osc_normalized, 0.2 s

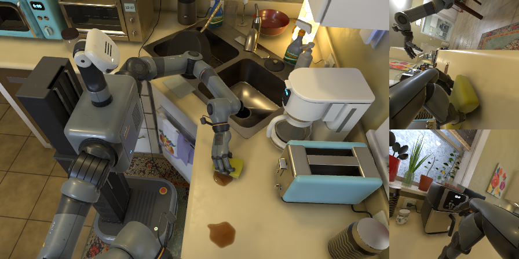R 456 -491 1124, 59 -6 -81, 63 -58 51, 96, tips 17 -13 122, 29 106 123, 6 107 125, -18 107 121. L 486 -48 933, 50 -23 -84, 27 96 -11, 48, tips 16 -11 124, 26 -76 125, 6 -75 125, -14 -67 121. Camera 413 -571 1824, -6 61 -79, 99 11 0

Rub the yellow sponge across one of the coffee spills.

[0.004, 0.004, 0.003, 0.000, 0.000, 0.000, -1.00, 0.000, 0.000, 0.000, 0.000, 0.000, 0.000, 0.000, 0.000, 0.000, 0.000, 0.000, 0.000, 0.031, -0.241, -0.002, 0.001, 0.002, -0.018, 0.32, 0.000, 0.000, 0.000, 0.000, 0.000, 0.000, 0.000, 0.000, 0.000, 0.000, 0.000, 0.000]
